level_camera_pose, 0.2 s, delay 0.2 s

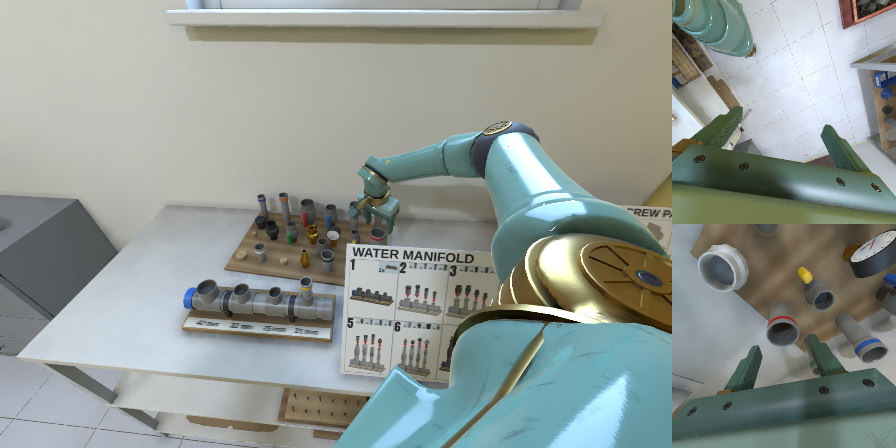R 133 524 620, 16 97 20, -79 1 62, 64. L -523 115 -386, 0 100 0, -70 0 -72, 110. Base. Head -46 40. Camera 644, 0 64 77, 100 0 0
R533631405516597520421501562064 L369529154500600500430500428110 B500500500 E500500

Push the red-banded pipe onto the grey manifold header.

R534638405517597520422501562064
